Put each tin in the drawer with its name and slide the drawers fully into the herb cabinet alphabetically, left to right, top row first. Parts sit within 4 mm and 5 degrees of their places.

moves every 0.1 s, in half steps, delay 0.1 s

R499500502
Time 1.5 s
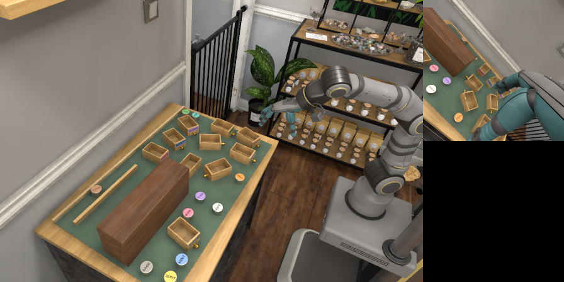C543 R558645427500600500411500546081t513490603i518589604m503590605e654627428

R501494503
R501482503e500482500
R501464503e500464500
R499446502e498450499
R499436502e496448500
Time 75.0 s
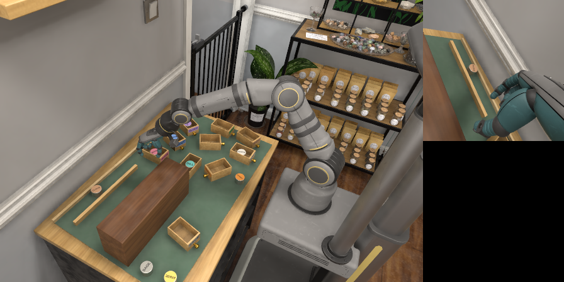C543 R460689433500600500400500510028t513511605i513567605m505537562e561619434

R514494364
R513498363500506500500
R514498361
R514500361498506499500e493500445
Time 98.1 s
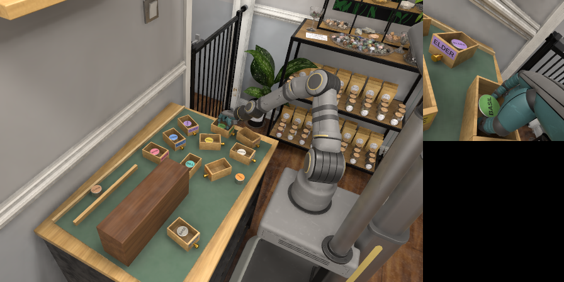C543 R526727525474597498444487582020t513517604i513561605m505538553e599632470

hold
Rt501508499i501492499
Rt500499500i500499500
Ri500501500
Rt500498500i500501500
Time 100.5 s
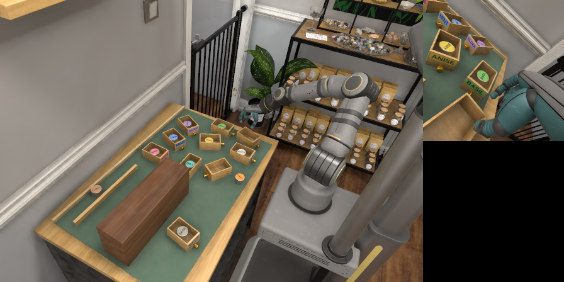C543 R557715516491599495413494549028t513512604i513567605m505537562e629628456

R601510473508456488500
R587510476507462490500
R565508480505472492500
R541506488503482495500
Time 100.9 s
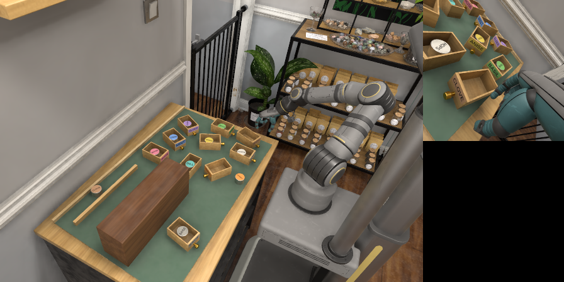C543 R574716511498600499403499526028t513512604i513567605m505537562e639631451

R520502494
hold
R500500500
hold
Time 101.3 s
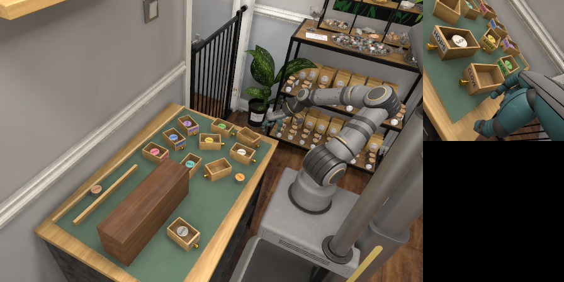C543 R578717510500600500402500520028t513512604i513567605m505537562e640632449

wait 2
B500501500
B501506500
B501517500
B502531500
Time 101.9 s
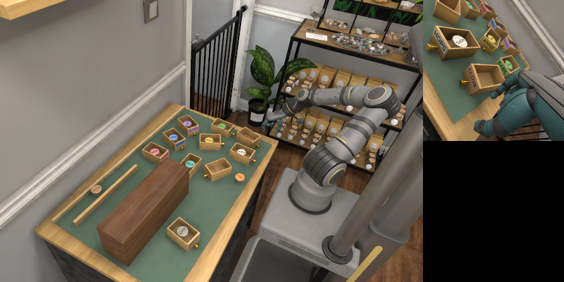C543 R578717509500600499402500520028t513512604i513567605m505537562e638632447

B503543500
B504552500
B505560500
B505565500
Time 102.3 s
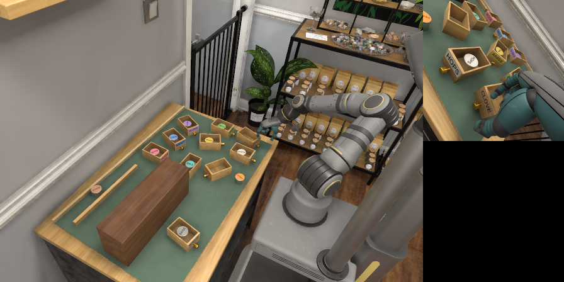C543 R570717496500600500402500520028t513512604i513567605m505537562e631632435

B505567500
B505567500
B505564500
B505559500
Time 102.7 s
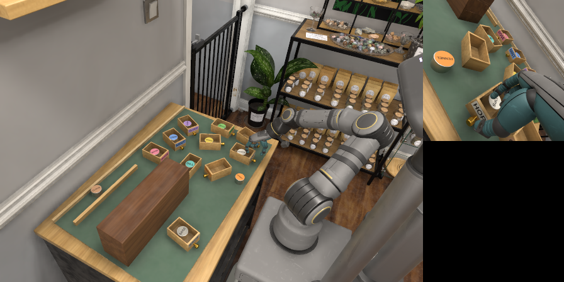C543 R556717472500600500402500520028t513512604i513567605m505537562e617632412

B504550500
B503540500
B502529500
B501516500
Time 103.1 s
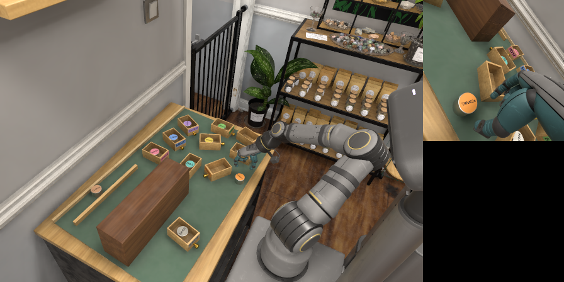C543 R543717452500600500402500520028t513512604i513567605m505537562e605632391

hold
hold
hold
hold
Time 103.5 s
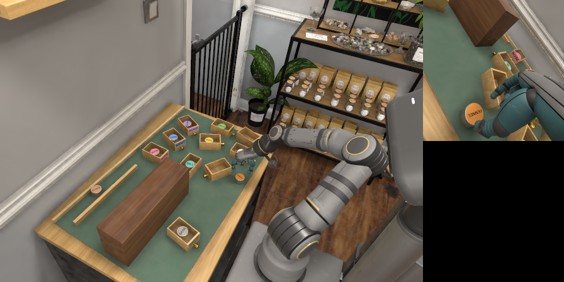C543 R543717450500600500402500520028t513512604i513567605m505537562e604632390

hold
R497516501t500497500i500503500
R496534500
R497548498
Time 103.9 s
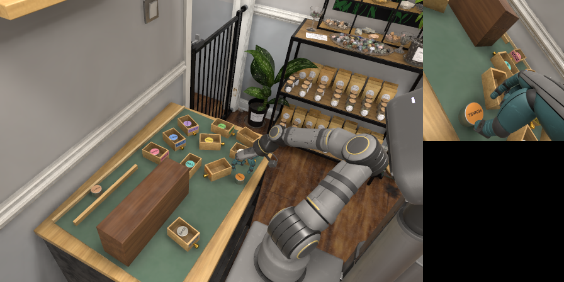C543 R542718450500600500402500520029t513511604i513568605m505537562e604633391

R498550499
R498542499501498498500
R499530502
hold
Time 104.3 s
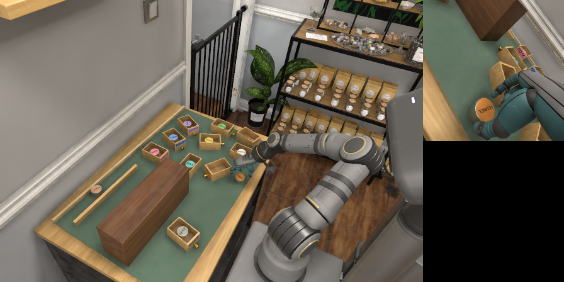C543 R542726450500600500402500520032t513509604i513570605m505537562e605636394

R499506502
hold
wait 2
Rt500506500i500495500
hold
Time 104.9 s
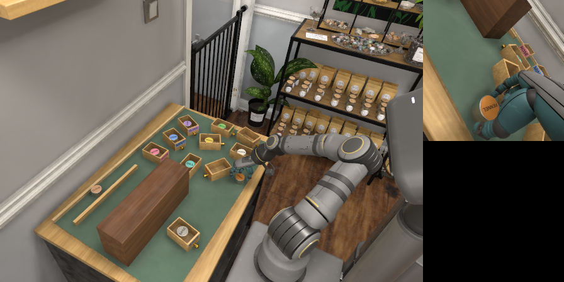C543 R542728450500600500402500519032t513509604i513570605m505537562e604637394

Ri500495500
Rt500504500i500495500
Rt500504500i500495500
Ri500495500
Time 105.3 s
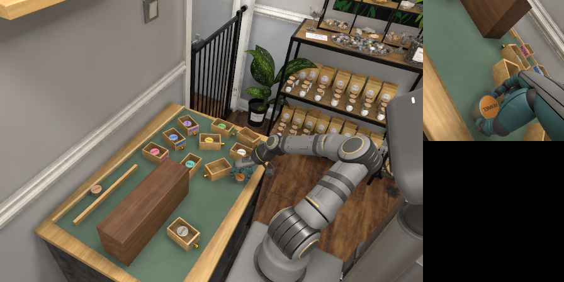C543 R542728450500600500402500519023t513515604i513564605m505537562e604637394

Rt500502500i500497500
Rt501508499i501492499m500500499
Rt501515497i502486497m500500497
Rt501516496i502484496
R498494499t501517496i502483496m500500497
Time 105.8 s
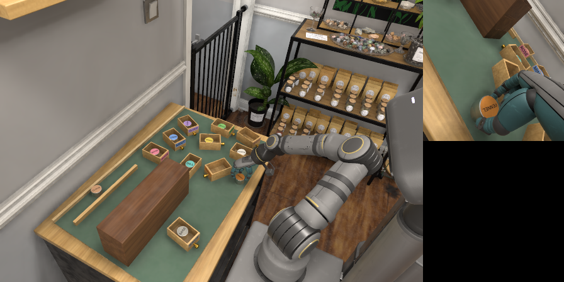C543 R542728450500600500402500519020t513517604i513562605m505537560e604637394

R497484501m500500497
R491466503500498500500
R482444510499496502500m500500497
R465432518499490502500
